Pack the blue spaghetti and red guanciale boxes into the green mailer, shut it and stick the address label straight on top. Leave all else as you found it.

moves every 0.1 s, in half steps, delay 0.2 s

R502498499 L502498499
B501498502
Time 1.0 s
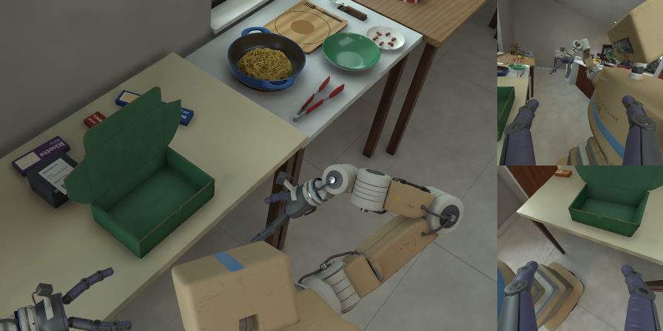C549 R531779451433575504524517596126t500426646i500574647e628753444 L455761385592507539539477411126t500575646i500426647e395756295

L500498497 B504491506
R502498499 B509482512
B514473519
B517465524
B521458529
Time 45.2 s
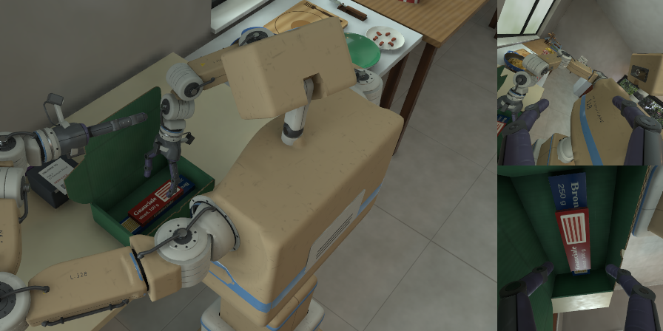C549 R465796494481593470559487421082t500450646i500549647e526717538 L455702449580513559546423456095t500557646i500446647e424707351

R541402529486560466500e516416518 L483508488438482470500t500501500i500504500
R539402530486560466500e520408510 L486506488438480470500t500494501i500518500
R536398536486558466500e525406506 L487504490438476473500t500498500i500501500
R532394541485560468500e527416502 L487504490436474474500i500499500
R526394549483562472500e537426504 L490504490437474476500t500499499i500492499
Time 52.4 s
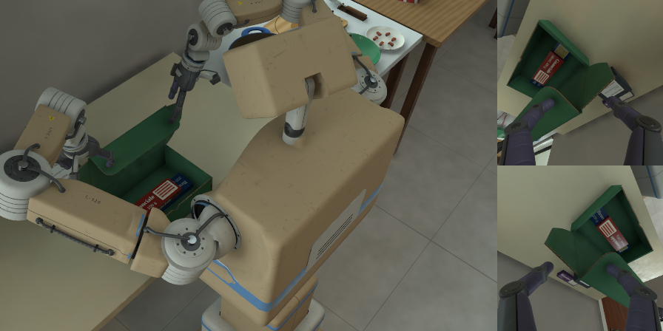C549 R468767530463591484507486401081t500450646i500548646e547691551 L424767476508592539402514486081t500550646i500453646e421692395

R508510481501546494500 L522512498494454499500i500501500
R510508477506550488500i500500501e463488478 L525508496487450503500i500500501e512490541
R508506478500550484500i500501500 L524506499486448498500e516484549
R504504476492548483500 L526506500484452490500i500500501
R503502472484548482500 L528504503488452481500
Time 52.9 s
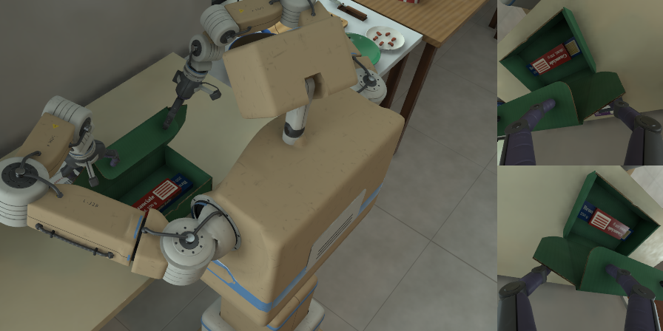C549 R470770526466594497465484408084t500449646i500549647e543693550 L429770475496594533417515447083t500551646i500452647e422693399

R502498463474542490500t500502500 L536500507496458472500t500498500i500499500
R500496454467532500500t500503500 L544496511507466467500t500496500i500499500
R498494458469520509500t500505500 L541494513515480470500i500498499
R497492467474508515500t500506500i500501500 L533494512518492478500t500494501i500498500
R498494481485502510500t500506500 L519494508513498487500i500497500
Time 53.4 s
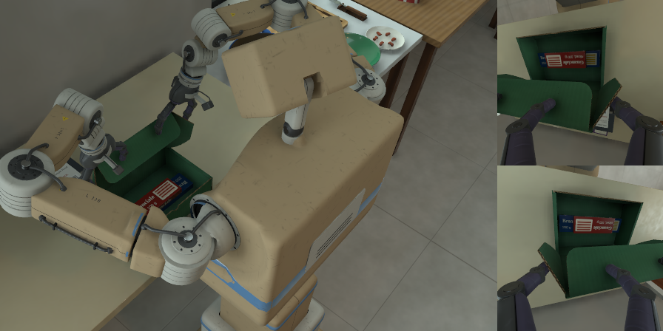C549 R469770517468593485440467427085t500447646i500548647e541696549 L437770477509594534440532427084t500553646i500453647e422697401

Rt500507500 Lt500494500
R499498496498500501500 Lt500494500
R500498497 Lt500494500
Rt500506501 L506498501t500494500
R502496499498498501500 L506498501503500498500
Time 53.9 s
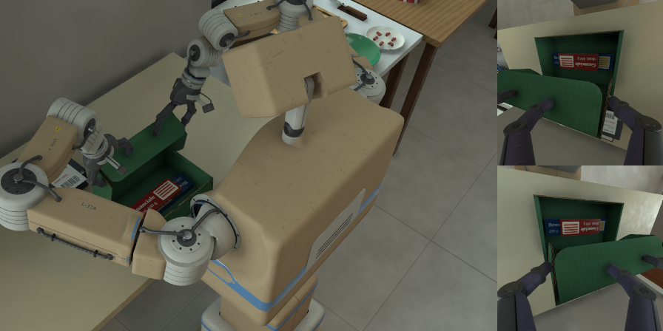C549 R469770515463590479441460430084t500449646i500550647e544699552 L439770478513591539443539428085t500551646i500450647e421699398

R504494502485496504500 L503494500509506485500
R505492503471492508500t500505500 L499492498513510472500
R505492509460498511500 L494492499516504462500i500501500
R503492513455506510500 L490490500518496458500t500497500
R500492516455516505500 L486490501512486457500t500496500i500507500
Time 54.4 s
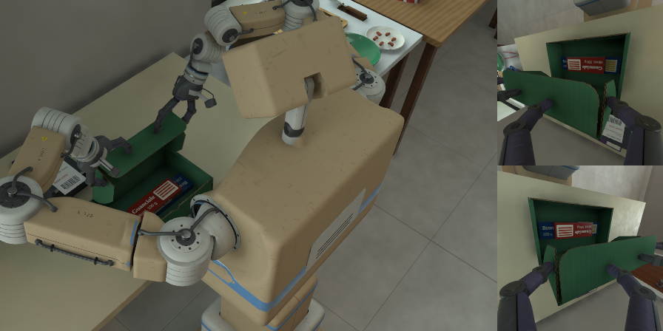C549 R469769515460583461445444438082t500451646i500550647e551705556 L438769478531583546449556434083t500549646i500449647e419704391

R498494517458524498500 L483494501505476458500t500501500i500501500
R494498515464530487500t500502500 L484498505493470462500t500502500
R490502513473530475500t500501500 L485502507481468469500
R488506504491522466500e450478481 L496508511469478486500
R491512492510508461500 L507514512461492503500
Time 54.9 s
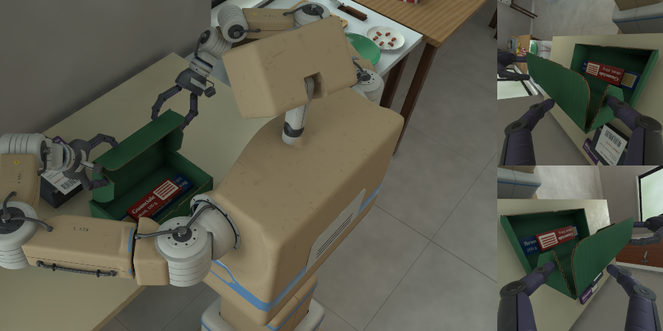C549 R467768520454569444430433474081t500453646i500550647e556713558 L434768479546570555487566426083t500551646i500451647e418711387

R498516481519494462500t500499500 L518516506460504511500
R506520472519484470500 L529520498467514513500t500499501
R524526466513480490500 L536526482489522511500
R540532461505476509500 L545530467508524507500t500497501e493514478
R547536463502478519500i500498500 L546536461517522505500t500496500
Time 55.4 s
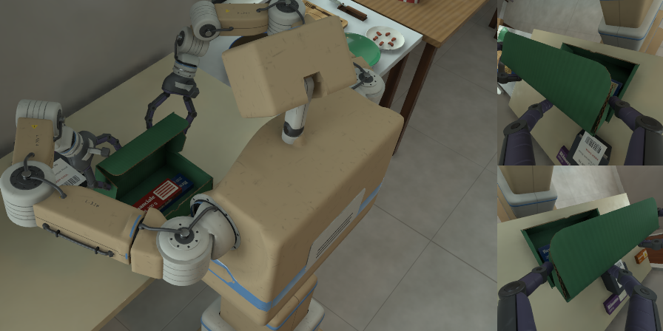C549 R470775514477584451419455462085t500449646i500551646e540705550 L440775478544584531477544413087t500553646i500449646e422705404

R545540467503478520500 L541540462519522505500t500495500
R540546471503478520500i500497500 L536546464519522508500i500502500
R537548476504478518500 L531546468516522508500t500495500
R532544482506480513500t500504500i500494500 L525542473513520507500i500504500
R523532487506486511500t500507500i500490500 L518532481511514507500
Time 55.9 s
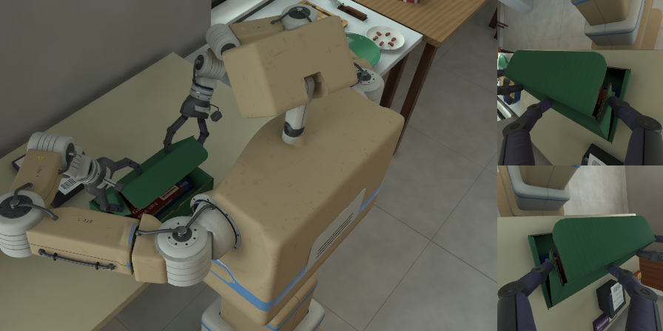C549 R480786507473581448436445447086t500449646i500551646e551715556 L448786470546581535460555426087t500551646i500448646e419714391

R514516492502492506500 L509516488505508503500t500496500i500504501
L505504493t500496500i500504501
Rt500506500i500491500 Lt500496500
Rt500505500i500494500 Li500504500
R503496500504498499500t500503500i500496500 L503496500498500504500
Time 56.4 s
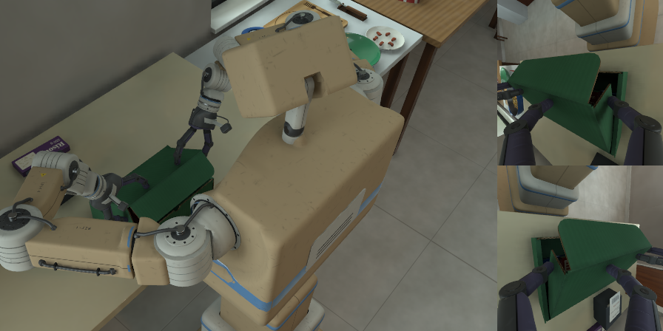C549 R483790506472581448442443442080t500452646i500548646e553718557 L451790467546581536453557432084t500550646i500450647e419717389

R502484509513492494500t500501500i500499500 L500490500491508515500
R502470516525484493500t500498500i500502500 L500484500484514525500t500498500i500501500
R500458513532472502500t500497500i500504500 L500484500481516530500t500499500
R497454502534462511500i500505500e465436484 L499486498482516529500
R493456488532456518500t500498500i500503500 L500490497488510517500t500503500i500500501
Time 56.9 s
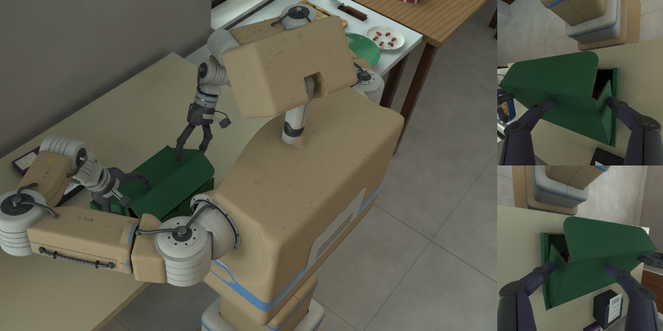C549 R483784509480589460453455424083t500450646i500550646e548710555 L449788467533591523438540432082t500548646i500450647e420710397

R489464476530452522500
R486480460526450523500t500499500 Lt500503500i500500501
R483492450521448524500
R481498444519448524500 Li500500499
R482502438519448524500t500502500i500498500
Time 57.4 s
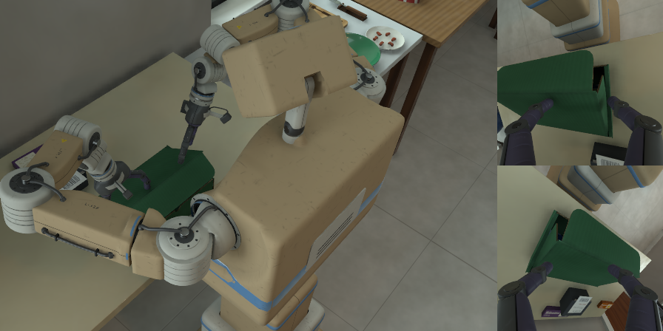C549 R479779501476593472497471404086t500449646i500552646e540700550 L449787467530594519435534432086t500552646i500449647e421707402

R483504437519448524500t500506500i500492500 Li500500499
R483506440517450522500t500501500i500498500e465498472 L499496498502500499500
R484516451518456519500e465500469 L486488498510492490500
R487524464517464515500 L468480502517482479500
R491530479516478508500 L445472523520468474500e490510452
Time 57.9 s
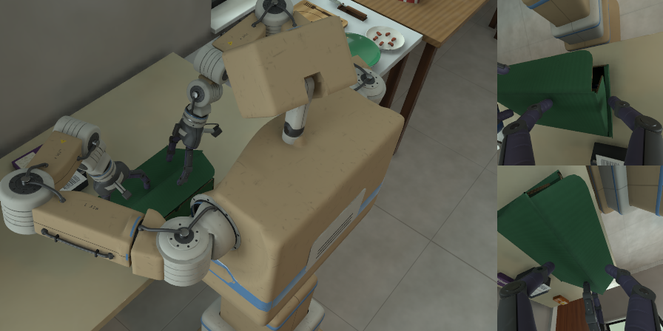C549 R474781486469592475546492412081t500451646i500548646e530699541 L448787467532592522438538432087t500552646i500449646e420708399

R495532491514490502500 L430470553520456477500e494514477
R500526497508496501500 L439486584514450482500e503528520
R504514502506500501500 L459508606506450485500e514534560
R504506505504500502500t500502500 L473524618500452487500e525528590
R502508503504500502500 L484536619494454489500e541530607
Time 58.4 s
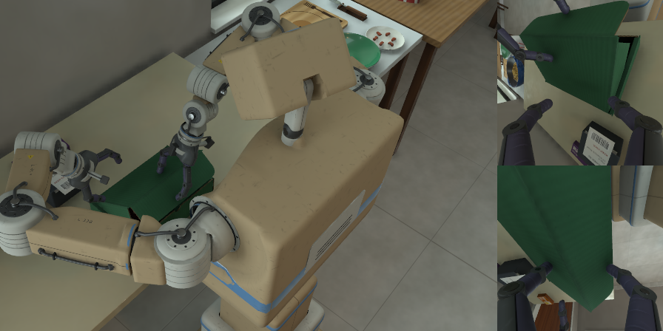C549 R472788483468593482556504417083t500449646i500549646e524701535 L432783485536580548476557422087t500552646i500449646e420713398

R501506502506502501500t500501501 L491542614494458492500
R498506501506502501500 L499548602495464494500
R498506501504500502500 L514558578498476497500
R498508504505500503500i500499501 L527562550
R489516511i500498501 L531550524
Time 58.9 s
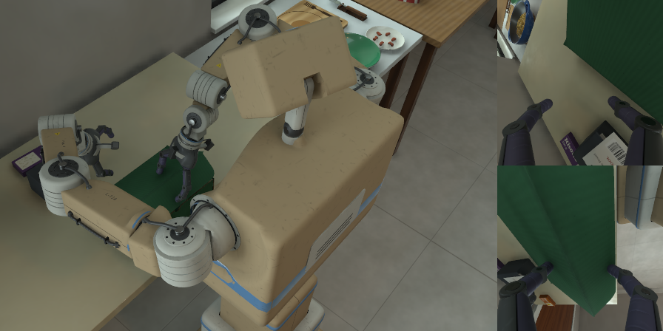C549 R471790484466593487556509418084t500450646i500551646e522702533 L429798514525580555510554416087t500552646i500449646e435722426

R479526519501502502500 L528526503501498502500
R478530520500502503500t500501500 L519510498
R482532516499500506500t500505500i500490500 L508502497
R493534508505500509500t500506500i500488500
R503532498511502511500
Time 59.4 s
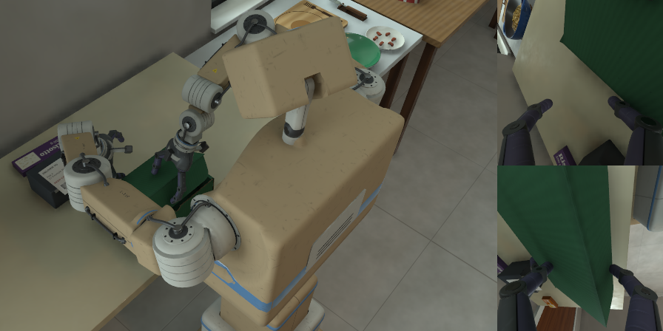C549 R466797488462592489556513418084t500451646i500552647e522707534 L434804516524580555510554417087t500552646i500449646e440727430

R506524495508502507500t500503500
R503510498501502502500
hold
Ri500492500
hold
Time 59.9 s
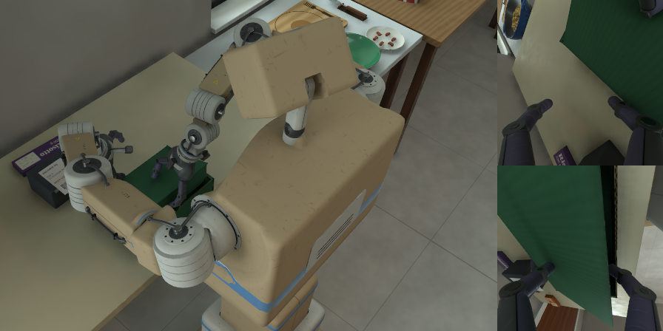C549 R467801488457590495555521419080t500453646i500550647e521710532 L434804516524580555510554417087t500552646i500449646e440727430

R503502500496500495500t500501500i500495500
R507502502490490490500t500500501i500497500
R509502505482480484500t500499501i500498500
R510502510471478477500i500498500
R510504510468478472500i500497500 L502494499t500494500i500507500
R509516505475486479500t500503500i500492500 L494478505t500488500i500513500
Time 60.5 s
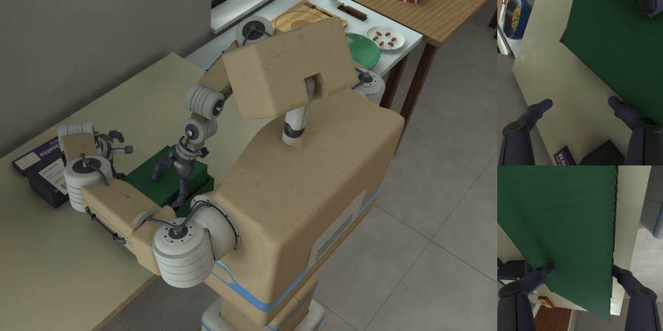C549 R468801488466593484564510424085t500451646i500552646e524710536 L434804516524580555510554417087t500552646i500449646e440727430

R506526501484496487500t500506500i500488500 L485460510i500513500
R506520498t500507500i500489500 L481458508504500502500t500493500i500513500
R508504497495500497500t500498500i500503500 L472466499508498504500t500496500i500512500
R506488498i500507500 L453482476515494503500t500493500i500512500
R503486498t500497500 L463492473514496502500t500489500i500512500
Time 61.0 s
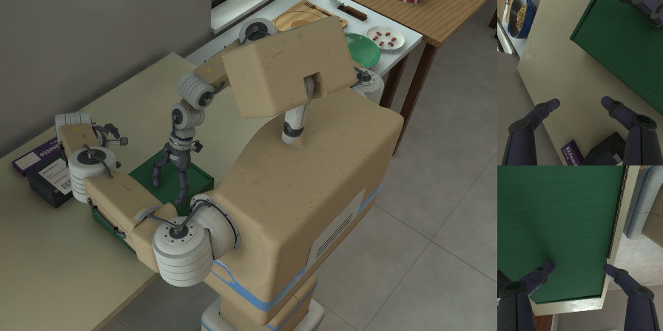C549 R469805489479592468570491429073t500452646i500542646e525713537 L429797519524579557510556418060t500540646i500464646e440723431

Rt500499500e496488495 L485496484t500488500i500504500
R502494499500500500500 Lt500489500i500504500
Lt500495500i500503500
Li500502500
Lt500493498i500512497
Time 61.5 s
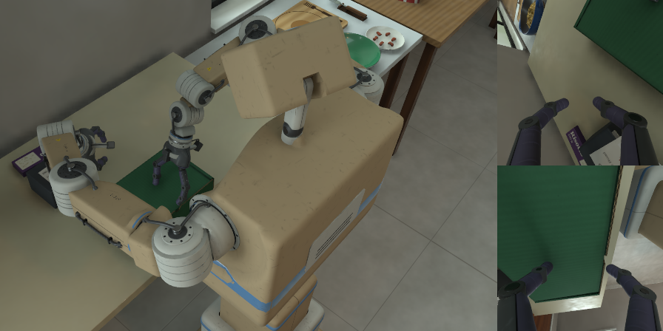C549 R469803489480592467570490430083t500449646i500549646e525711537 L422795516521575563511562422033t500525646i500475646e435724425

R502494499 L499496493503500500500t500497499i500503499
R503488500 L485496481507498502500t500492498i500510497
R496478508500502503500 L469502464514492502500t500502501i500495502
R485466530502504509500 L451516434529484495500i500495502
R474458554504504515500 L447530410541476488500
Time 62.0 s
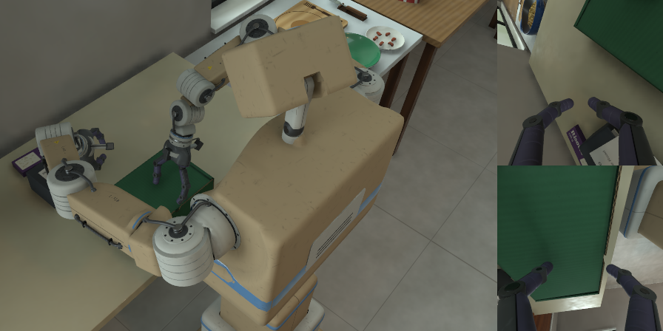C549 R469801489480592467570490429083t500449646i500549646e526710538 L420795514520573565511565425018t500518645i500484644e431727418

R464454577509504521500 L462542400546468481500
R459458593513504523500 L483548407545468477500
R456474599517500522500 L498542430538476480500
R458490592518496519500 L505530455527484489500
R468498566514496514500 L507514479515492496500
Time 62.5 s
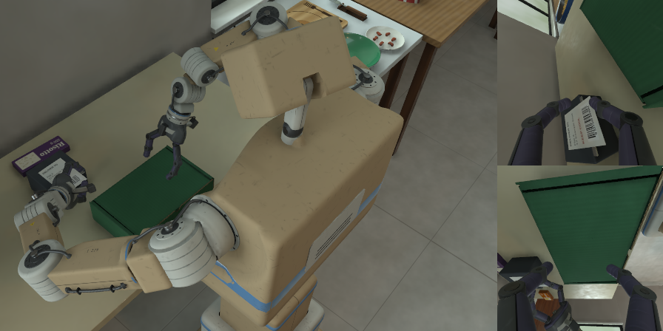C549 R458791511462590476568510428083t500449646i500549646e532704544 L410806490508540591538583460028t500522646i500478647e430750383

R479502542509498508500
R492500519
R501498502501500502500 L503498500
hold
hold
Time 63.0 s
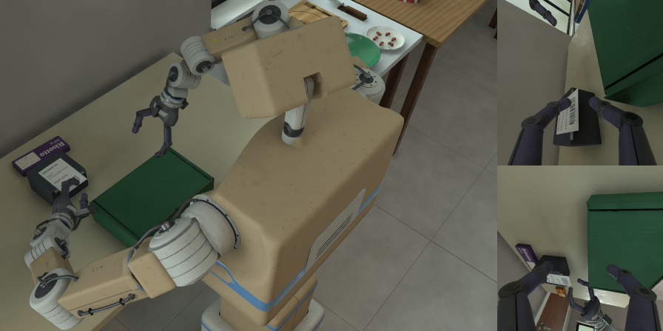C549 R452791521457588481569519430083t500449646i500549646e532705544 L410808488505534594541585467028t500522646i500478647e433753380

R503498500
hold
L495500509
L483506521499500498500
L477506526
L476500524500500500500
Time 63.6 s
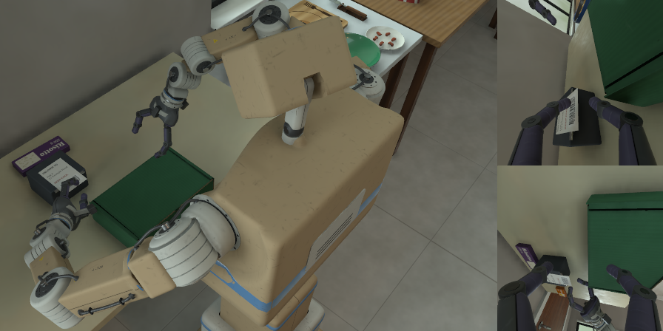C549 R452791521457588482569519430083t500449646i500549646e532705544 L409809489505534594541585467028t500522646i500478647e433754384

L486498514
L497496502
L502494499
Lt500495500i500505500
hold
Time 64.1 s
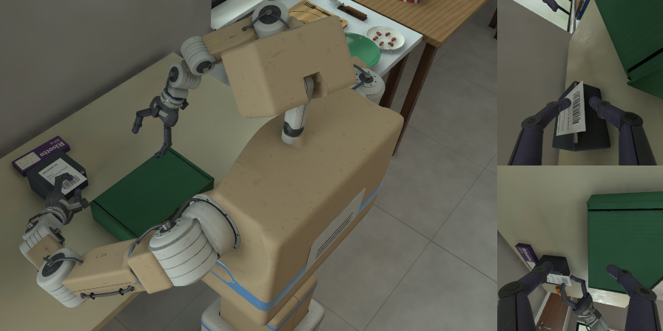C549 R452791521457588482569519430083t500449646i500549646e532705544 L404810493506534594542585467028t500522646i500478647e433753391

Lt500495500i500505500
Lt500495500i500505500
Lt500495500i500505500
Lt500495500i500505500
Lt500495500i500505500
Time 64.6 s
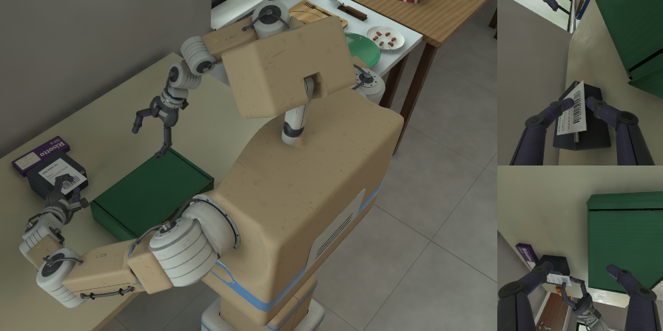C549 R452791521457588482569519430083t500449646i500549646e532705544 L404810494505534594542585467013t500514646i500485647e433753391

Lt500495500i500505500
Lt500495500i500505500
Lt500495500i500505500
Lt500499499i500502499
Lt500497498i500507497
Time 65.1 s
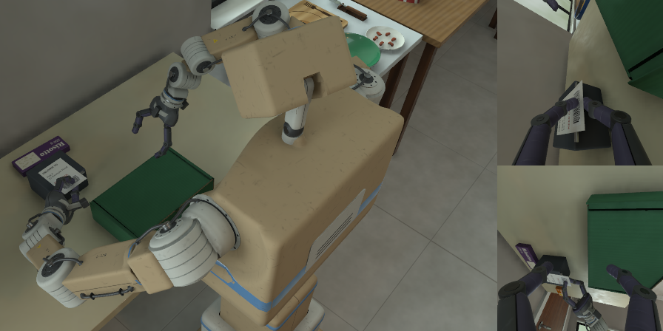C549 R452791521457588482569519430083t500449646i500549646e532705544 L404810493505534594542585467001t500508646i500490647e433753391

Lt500494496i500511494
Lt500492496i500513494
hold
L503494498
L500484500498500497500
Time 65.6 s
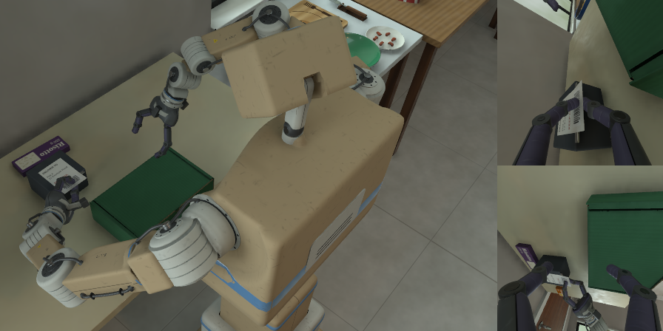C549 R452791521457588482569519430083t500449646i500549646e532705544 L404810494505534594542585467000t500507645i500492646e433753391

L495474504495500494500
L491462507
L487454510
L486450511499500498500
L484448512496500495500
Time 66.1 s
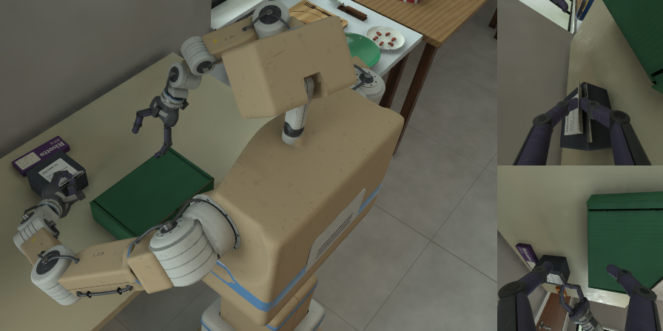C549 R452791521457588482569519430083t500449646i500549646e532705544 L401801496506536593544583465000t500506645i500493646e431749390

L486444514493500491500
L486444514491500489500
L492450509492500493500
L499458506495500497500e487468510
L504454502e486472501
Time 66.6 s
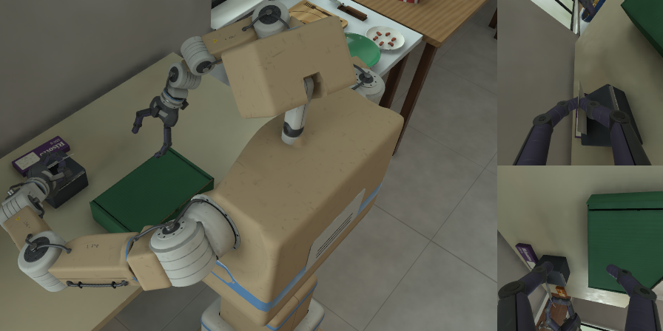C549 R452791521457588481569519430083t500449646i500549646e532705544 L397789499509541591550577461000t500506645i500493646e426740393

L512452499500502500500e488478491
L535456496500506500500
L563460493500510500500
L593472488500512500500
L614484484503510500500
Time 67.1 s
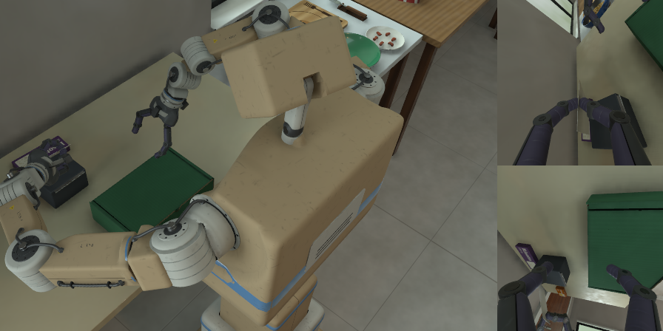C549 R452791521457588481569519430083t500449646i500549646e532705544 L407778498513542590548576457000t500506645i500493646e423735387

L622496480
L625502481502500499500e513526464
L628510481500496500500e515528473
L623514482501494502500e519536482
L614518484501494502500
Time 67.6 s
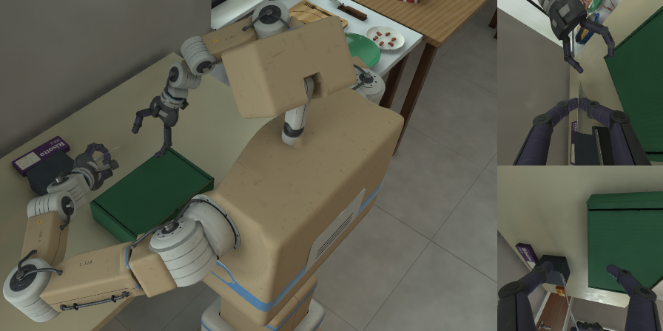C549 R452791521457588482569519430083t500449646i500549646e532705544 L436778494514541590548577457000t500506645i500493646e426742375

L601520486503496500500
L577518491
L546512494500500500500
L520506497
L507500499
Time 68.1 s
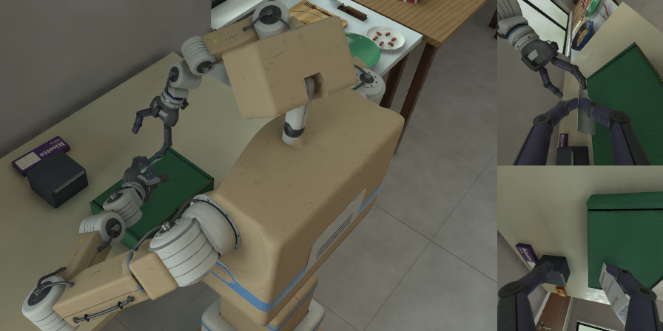C549 R452791521457588482569519430083t500449646i500549646e532705544 L459783491511541591549577460000t500506645i500493646e432752374

hold
hold
hold
hold
L502498499
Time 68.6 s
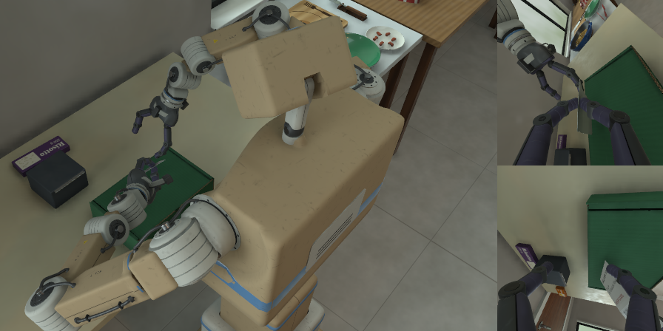C549 R452791521457588482569519430083t500449646i500549646e532705544 L460784491511541591549577460000t500506645i500493646e432752374

hold
L502498499
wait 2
R494500489 L506518498503494498500
R484504480 L512538496506490495500
R479508473501500502500 L519544488
R476508473 L522540483
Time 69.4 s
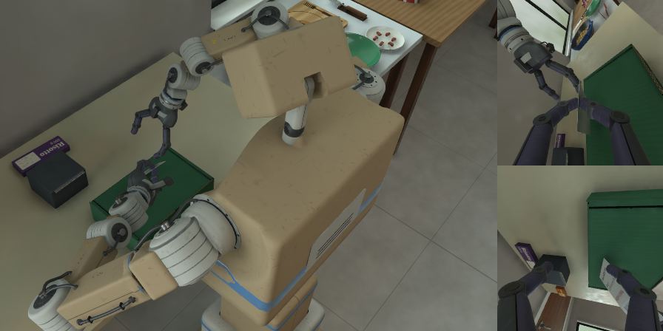C549 R449792519456588482569519430083t500449646i500549646e530706542 L461789490508538592552577463000t500506645i500493646e436756372

R477508475e471508472 L520536484
R479510473 L520534487500498500500
R483514475 L517530489
R488518479 L514526489e510508500
R495520484 L508514494
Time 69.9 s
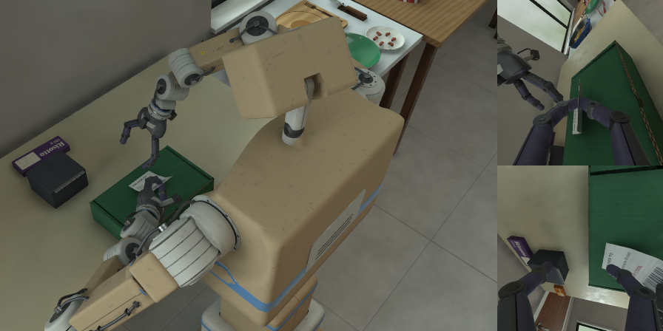C549 R443796512456588482569520430083t500449646i500549646e524709535 L465799487507538592553577464000t500506645i500493646e442762369

R497522487 Lt500495498i500512494
R499520493 L503498500
R503516498
R504508499
hold
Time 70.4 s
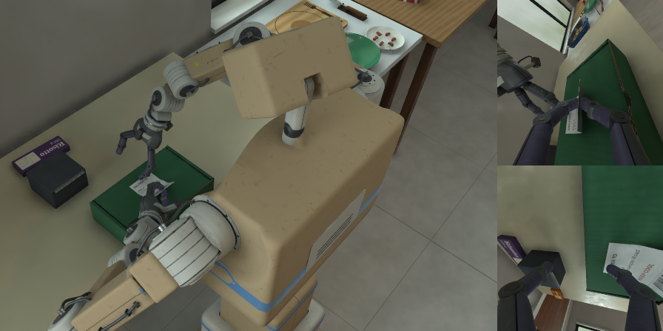C549 R442802509456588482569520430083t500449646i500549646e521714532 L466801486507538592553577464000t500506645i500494646e442762369

hold
hold
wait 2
R502496503
hold
hold
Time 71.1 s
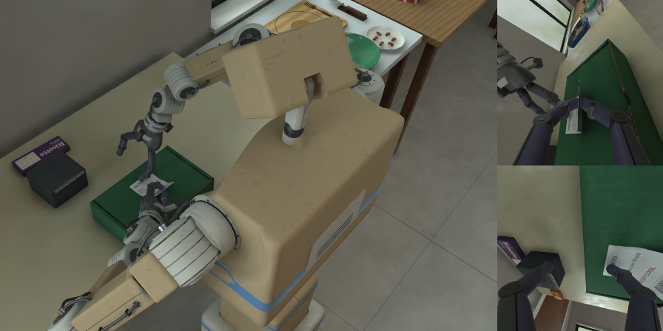C549 R442802509456588482569520430083t500449646i500549646e521714532 L466801486507538592553577464000t500506645i500494646e442762369

hold
R504500499
R504506499
R503510500500498500500
R503514500
R503514500
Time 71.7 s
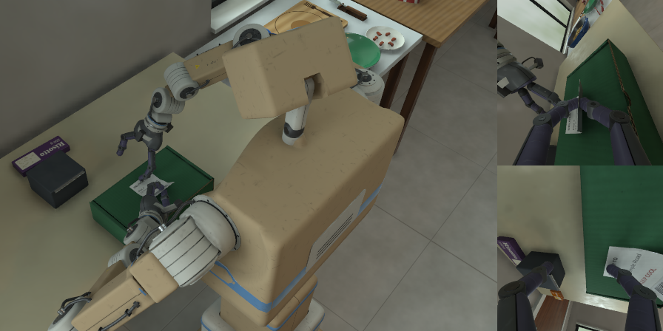C549 R442803509456588481569520430083t500449646i500549646e521715532 L466801486507538592552577464000t500506645i500494646e442762369

hold
R504512502i500501502
hold
hold
R504514502i500502502 L501498502493500491500t500497499i500506497
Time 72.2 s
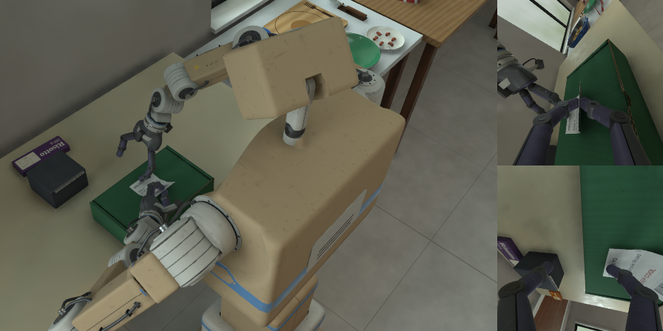C549 R442803509457588480570518431083t500449646i500549645e521715532 L466801486507538592553577464000t500506645i500494646e442762369

Ri500502502 L500496503484500480500t500501500i500501500
L500496503479500476500t500502500i500498500
L500498503476500473500t500504500i500496500
Ri500503502 L500496503474500470500t500507500i500493500
Ri500503503 L501498502474502470500t500508501
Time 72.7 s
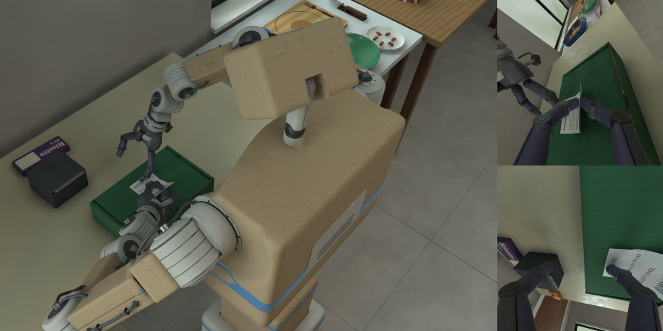C549 R442803509457588480570518430083t500449646i500549646e521715532 L466801486513547587563564456000t500507645i500492646e437758373

L501498502478502472500t500508501
L504498499480500475500t500507501
L506498498482500481500t500505501i500499500
L509496495486500486500t500505502
R504514499i500503501 L511496494
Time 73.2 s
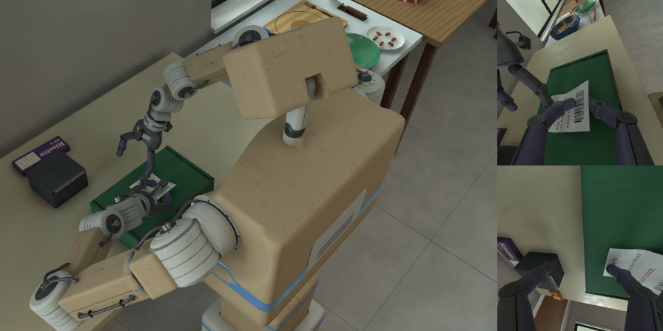C549 R442803510457588479570517430083t500449646i500549647e521715532 L465801486527559576576535446013t500515645i500486646e432752380

L513496494499502498500
L513496494
L513496494t500505501
L512496493
L514496492
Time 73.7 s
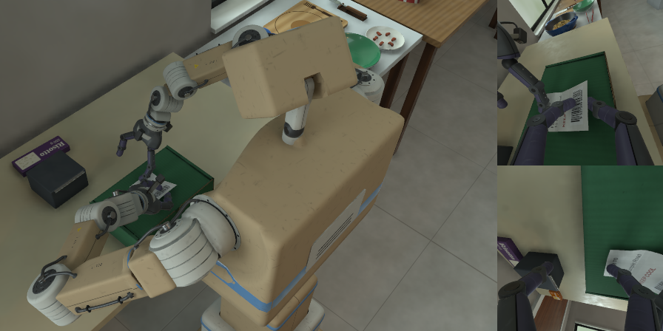C549 R442803510457588479570517430084t500450646i500550647e521715532 L466802486530561573578529444013t500515646i500486646e432752381

L513498490t500499500e498496497
Ri500503500 L513500487t500496499
L498500478
L484502467
R504514499 L471506460
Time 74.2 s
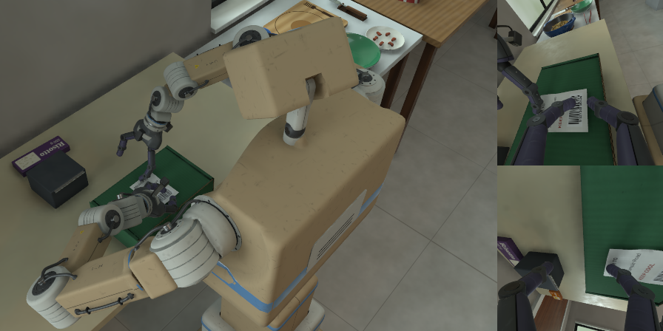C549 R442803509457588480570518430084t500450646i500550646e521715532 L469801482530561573577529444014t500516646i500486646e431751378

L465510462
L472514471
R504516499 L484516480
hold
L499502498
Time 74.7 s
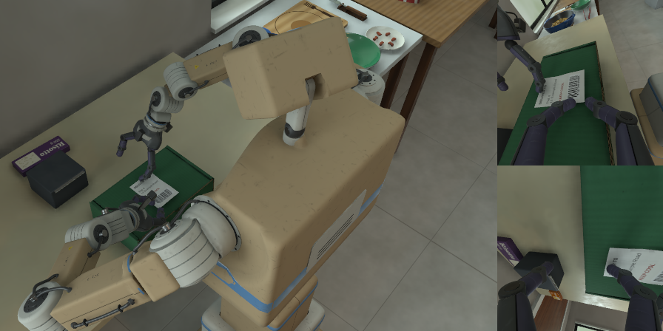C549 R442803509457588480570518430083t500450646i500550646e521715532 L461805473530561573577529444014t500516646i500486646e431749368

hold
Ri500503502
hold
R503510500 L503500500
R504508499 L503502500
R514508492
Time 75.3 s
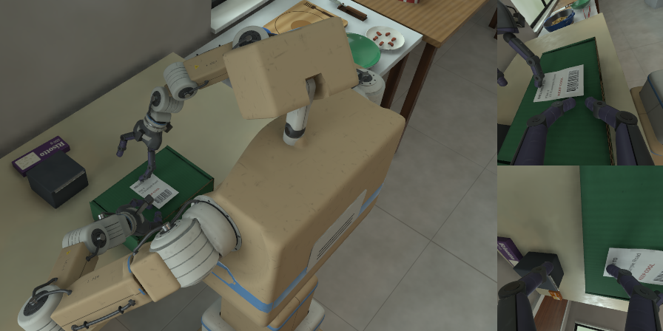C549 R442803509457588480570518430083t500450646i500549647e521715532 L461806473530561573577529444014t500516646i500486646e431749368

R525508483 L502504499t500500501
R531506478i500506501
R533506477i500511500
R531506475i500512500 Lt500501501
R533506477i500513499
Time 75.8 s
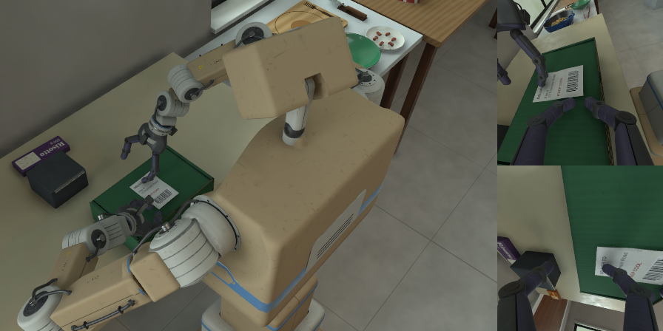C549 R447803505456588481569519430077t500449646i500543648e523714535 L461806472531561573577529444012t500514646i500486646e431749368

R533506477i500514499 Lt500502501
R533506477i500515499
R534508476i500517499
R533508474i500518498 Lt500502501
R533506477i500517498 L501502502t500503501
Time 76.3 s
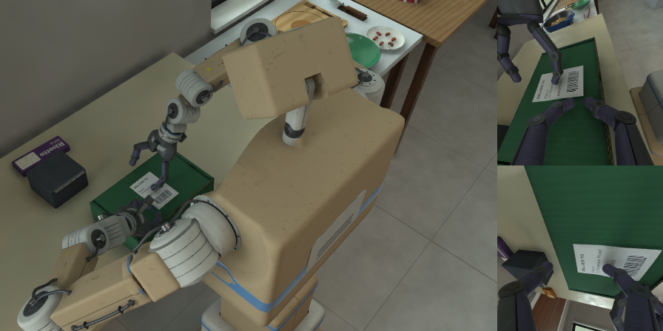C549 R454803500456588481569520430079t500449646i500545647e526714538 L461806472531561573577529444012t500514646i500486646e431749368

R531504478i500514498
R530504479i500511499 L501504502
R526506482i500507499
R519504488i500505500
Ri500503500
